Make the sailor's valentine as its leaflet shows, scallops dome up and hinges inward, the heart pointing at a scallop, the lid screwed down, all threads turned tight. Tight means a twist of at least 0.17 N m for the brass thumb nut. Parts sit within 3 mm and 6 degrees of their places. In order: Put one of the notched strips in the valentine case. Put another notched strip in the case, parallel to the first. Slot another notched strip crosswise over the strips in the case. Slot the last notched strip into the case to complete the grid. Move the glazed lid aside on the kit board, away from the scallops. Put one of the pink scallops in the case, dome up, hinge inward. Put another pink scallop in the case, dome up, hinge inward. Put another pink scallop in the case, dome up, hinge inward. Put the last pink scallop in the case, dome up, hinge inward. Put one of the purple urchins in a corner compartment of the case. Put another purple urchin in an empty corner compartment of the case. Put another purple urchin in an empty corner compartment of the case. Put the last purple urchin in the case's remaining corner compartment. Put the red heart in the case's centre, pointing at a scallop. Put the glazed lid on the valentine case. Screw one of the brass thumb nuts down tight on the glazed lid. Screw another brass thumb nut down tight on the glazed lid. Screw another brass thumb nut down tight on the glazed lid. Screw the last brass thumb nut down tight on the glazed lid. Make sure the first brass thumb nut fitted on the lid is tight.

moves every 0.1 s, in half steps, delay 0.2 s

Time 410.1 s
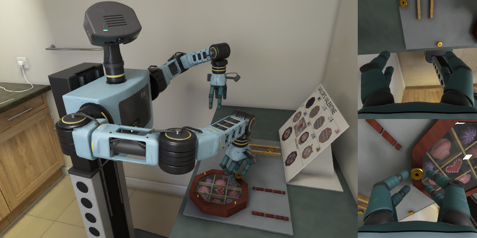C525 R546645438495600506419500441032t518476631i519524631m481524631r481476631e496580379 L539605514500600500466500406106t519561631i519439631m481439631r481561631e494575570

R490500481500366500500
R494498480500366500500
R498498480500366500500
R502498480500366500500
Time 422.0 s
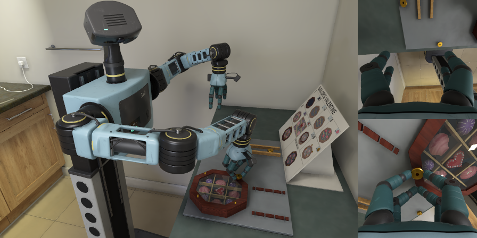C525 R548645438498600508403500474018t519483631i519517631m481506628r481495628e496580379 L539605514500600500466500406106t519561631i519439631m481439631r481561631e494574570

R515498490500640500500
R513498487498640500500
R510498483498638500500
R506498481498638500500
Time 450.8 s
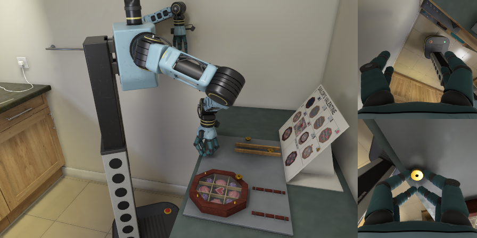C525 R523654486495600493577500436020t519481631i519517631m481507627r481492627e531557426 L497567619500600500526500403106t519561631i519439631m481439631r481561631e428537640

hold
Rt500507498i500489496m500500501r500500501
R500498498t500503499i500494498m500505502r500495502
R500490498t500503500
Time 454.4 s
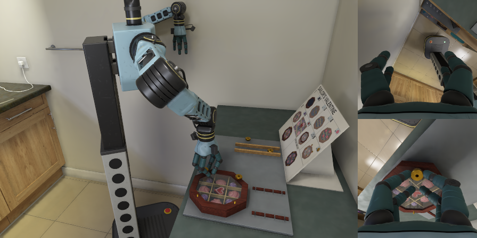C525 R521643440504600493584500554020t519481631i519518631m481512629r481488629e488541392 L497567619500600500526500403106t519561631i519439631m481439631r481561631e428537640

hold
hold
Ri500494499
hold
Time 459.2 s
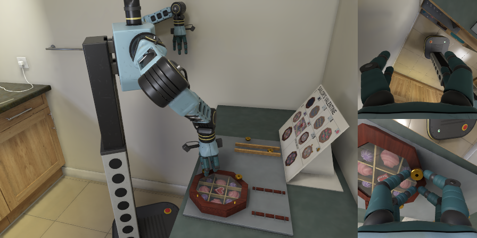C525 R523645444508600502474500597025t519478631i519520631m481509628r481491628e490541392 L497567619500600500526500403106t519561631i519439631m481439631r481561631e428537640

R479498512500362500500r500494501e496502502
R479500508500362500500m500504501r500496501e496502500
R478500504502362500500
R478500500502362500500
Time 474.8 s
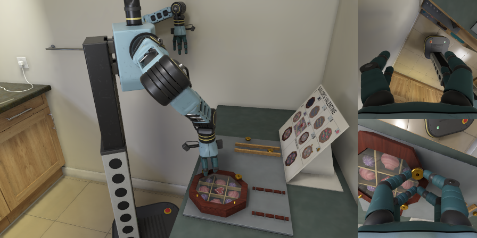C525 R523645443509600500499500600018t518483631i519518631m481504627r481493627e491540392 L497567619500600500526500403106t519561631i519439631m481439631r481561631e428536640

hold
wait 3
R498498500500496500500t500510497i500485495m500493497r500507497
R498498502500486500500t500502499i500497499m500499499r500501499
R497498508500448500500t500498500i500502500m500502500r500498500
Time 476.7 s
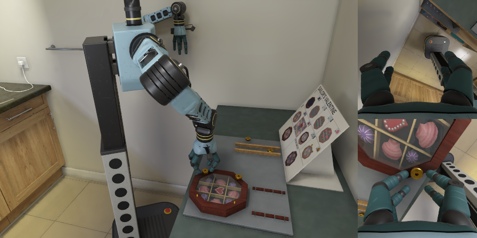C525 R518644447498600508403500475033t518476631i519525631m481523631r481476631e490540392 L497567619500600500526500403106t519561631i519439631m481439631r481561631e428536640

R486500483502366500500
R490500481500366500500
R492498481500366500500
R498498480500366500500
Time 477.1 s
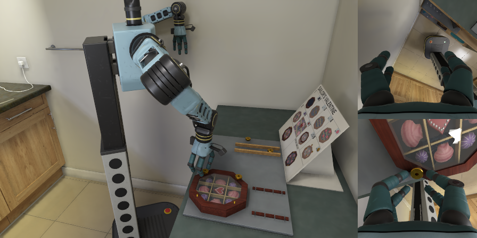C525 R515645445493600504451500413033t518476631i519525631m481523631r481476631e491540392 L497567619499600500526500403106t519561631i519439631m481439631r481561631e428536640

R502498480500366500500
R506500481500366500500
R508500483500366500500
R511500485500366500500
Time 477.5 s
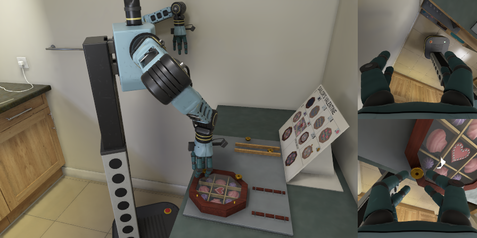C525 R515644442492600498529500404033t518476631i519525631m481523631r481476631e491539392 L497567619500600500526500403106t519561631i519439631m481439631r481561631e428536640

R515500488502366500500
R515500490500366500500
R518500494500366500500
R516500500500366500500
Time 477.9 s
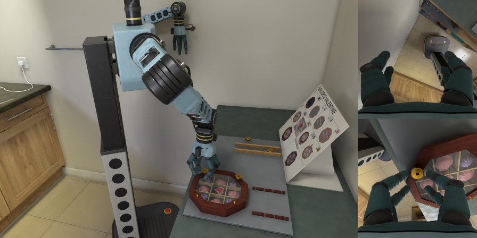C525 R517645439496600492589500454033t518476631i519525631m481523631r481476631e492539393 L497567619500600500526500403106t519561631i519439631m481439631r481561631e428536640

R519498504502366500500
R517498508502366500500e494502499 Le500498500
R515498509500374500500
R509500507500412498500
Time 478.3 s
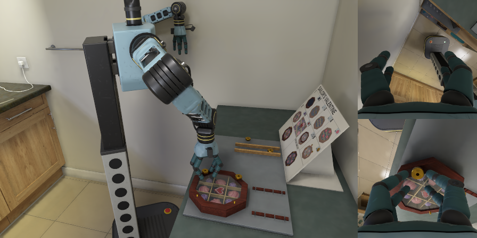C525 R520645439502600492595500532033t518476631i519525631m481523631r481476631e492539393 L497567619500600500526500403106t519561631i519439631m481439631r481561631e428536640

R502500504500454498500
hold
hold
hold
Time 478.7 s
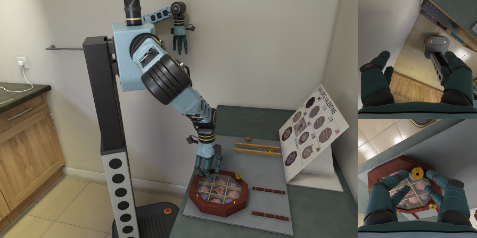C525 R523645440507600495561500579033t518476631i519525631m481523631r481476631e491539392 L497567619499600500526500403106t519561631i519439631m481439631r481561631e428536640

R498500500500502500500t500505500i500494500m500495500r500505500
R498500500500504500500t500510500i500490500
R498500500500506500500t500507500i500495500m500495500r500505500
R498498498500506500500t500504500m500495500r500505500
R496498498500510500500t500499500i500501500m500495500r500505500
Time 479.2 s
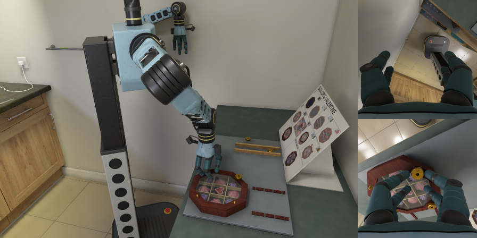C525 R523645440507600495561500579023t518480631i519520631m481520631r481479631e491539392 L497567619499600500526500403106t519561631i519439631m481439631r481561631e428536640

R496500498500516500500t500504499i500494499m500496499r500505499
R496500496500530500500t500510496i500484494m500489495r500512495
R493500495500548500500t501515494i500477490m500482491r500518491
R487498493500580500500t501515494i500476490m500483492r500517492
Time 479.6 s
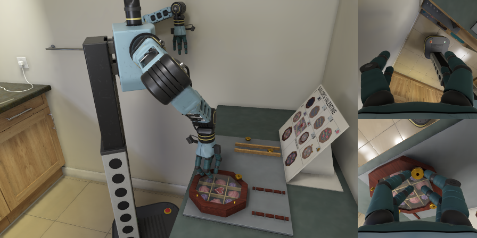C525 R522644440507600494565500576022t518481631i519520631m481515631r481485631e491539392 L497567619500600500526500403106t519561631i519439631m481439631r481561631e428536640

R483498494500610500500t500516494i500476490
R479498494500630500500r500510495
R478498498500636500500
R476498502500638500500
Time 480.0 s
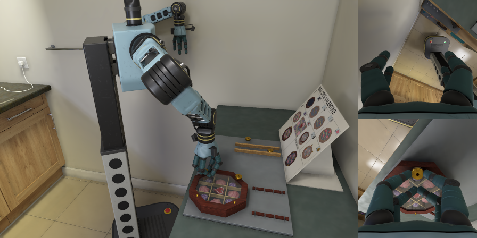C525 R521645439504600492590500543018t519483631i519518631m481506627r481494627e491539392 L497567619499600500526500403106t519561631i519439631m481439631r481561631e428536640

R479498506500638500500
R481498508500640500500
R483498512500640500500
R485498516500638500500
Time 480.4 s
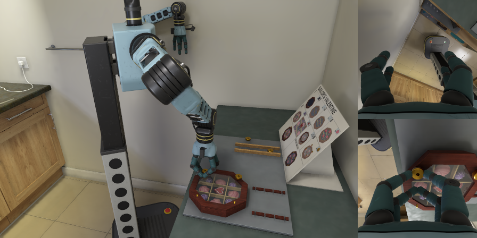C525 R517645439497600492593500463018t518484630i519518631m481506627r481494627e491540392 L497567619499600500526500403106t519561631i519439631m481439631r481561631e428536640

R488498517500638500500
R492498519500638500500
R496498519500638500500
R502498520500638500500
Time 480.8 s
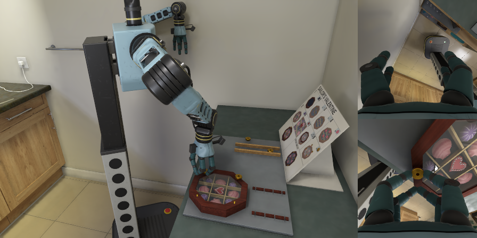C525 R515645442492600497536500407018t518484631i519518631m481506627r481494627e491540392 L497567619499600500526500403106t519561631i519439631m481439631r481561631e428536640

R506498518500640500500
R508498517500640500500
R512498515500640500500
R513498511500638500500e492504499 Le500498500
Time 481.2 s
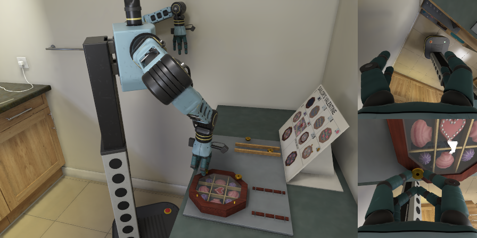C525 R515645445492600504455500411018t518484631i519518631m481506627r481494627e492540392 L497567619499600500526500403106t519561631i519439631m481439631r481561631e428536640

R517498506500638500500
R517498504500638498500
R518498500500638498500
R516498496500638500500
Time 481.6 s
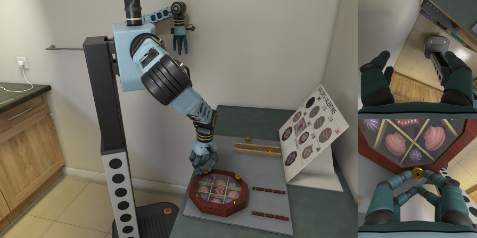C525 R518645447497600508404500473018t518483631i519518631m481506627r481494627e491540392 L497567619499600500526500403106t519561631i519439631m481439631r481561631e428535640

R515498492500640500500
R513498489500640500500
R511498485498638500500
R506498483500638500500
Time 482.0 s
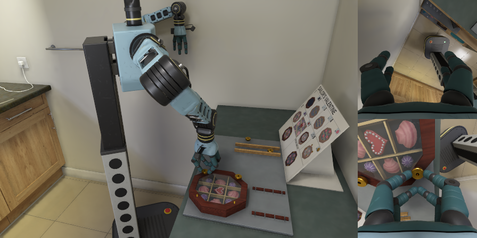C525 R521645447504600508410500543018t518483631i519518631m481506627r481494627e490540392 L497567619500600500526500403106t519561631i519439631m481439631r481561631e428535640

R504498483500632500500
R501498488500594500500
hold
hold
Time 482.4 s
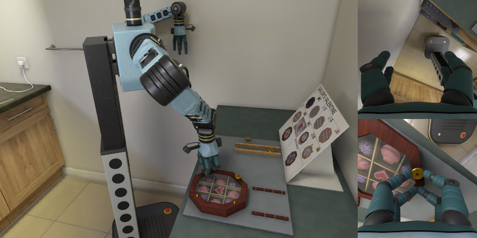C525 R523645444508600502481500598018t518483631i519518631m481506627r481494627e490540392 L497567619499600500526500403106t519561631i519439631m481439631r481561631e428535640

hold
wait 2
R498498502500498500500t500509497i500485494m500494497r500506497
R498498502500486500500t500502499i500497499m500499499r500501499
R497498508500450500500t500498500i500502500m500502500r500498500
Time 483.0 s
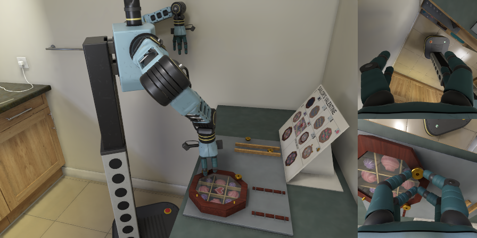C525 R523645443508600500501500600018t518483631i519518631m481506627r481494627e491540392 L497567619500600500526500403106t519561631i519439631m481439631r481561631e428535640

R495498513500412500500t500497500i500504500m500504500r500496500
R494498517500384500500t500494500i500507500m500509501r500490501
R492498517500374500500t500494500i500505500m500512503r500488503
R487498515500370500500t500497500i500502500m500511503r500489503
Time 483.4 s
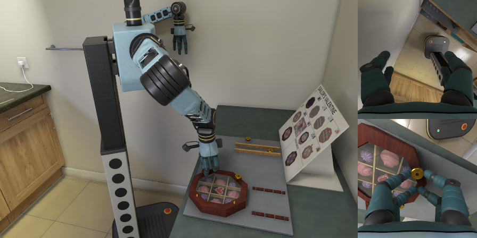C525 R523645444508600502477500597024t518480631i519520631m481508627r481492627e491540392 L497567619500600500526500403106t519561631i519439631m481439631r481561631e428535640

R483498512500370500500m500509503r500492503
R481498508502370500500r500495502
R480496506502370500500r500496501
R478496502502370500500
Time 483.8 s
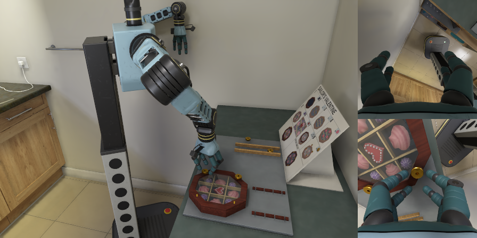C525 R521644447504600507416500555033t518475631i519524631m481520630r481480630e491540392 L497567619499600500526500403106t519561631i519439631m481439631r481561631e428535640

R480496498500370498500m500501500e494500499 Le500498500
R479496494500372500500m500501500
R481496490500372500500
R481496488500372500500
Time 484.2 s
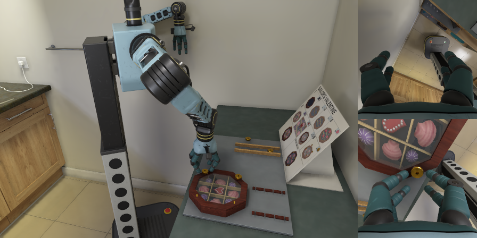C525 R518644448499600509401500490033t518475631i519524631m481523631r481476631e491539392 L497567619500600500526500403106t519561631i519439631m481439631r481561631e428535640

R484496485502370500500
R488496483502370500500
R492496483500378500500
R495498486500414500500
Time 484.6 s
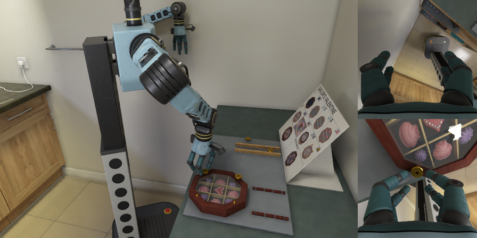C525 R515643446493600505443500417033t518475631i519524631m481524631r481476631e490539392 L497567619499600500526500403106t519561631i519439631m481439631r481561631e428535640

R497498492500454500500
R498500498
hold
hold
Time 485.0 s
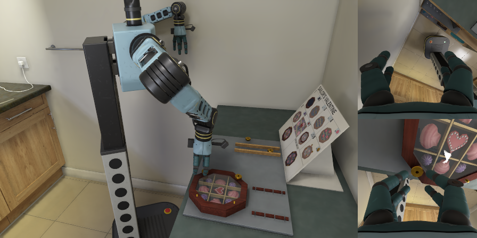C525 R514643443491600500497500400033t518475631i519524631m481524631r481476631e490539392 L497567619499600500526500403106t519561631i519439631m481439631r481561631e428535640

R498502500t500505500i500494500m500495500r500505500
R498504500
Rt500505500i500494500r500505500
Rt500505500i500494500m500495500r500505500
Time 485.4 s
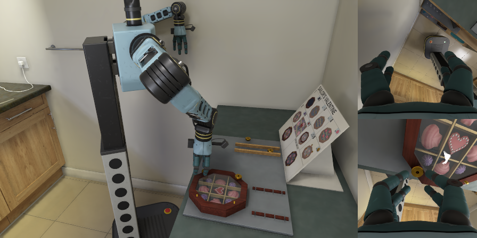C525 R514643443491600500498500400027t518478631i519522631m481522631r481478631e491539392 L497567619500600500526500403106t519561631i519439631m481439631r481561631e428535640

Rt500505500i500499500r500505500
Rt501500500m500495500r500505500
Rm500495500r500505500
Rm500495500r500505500
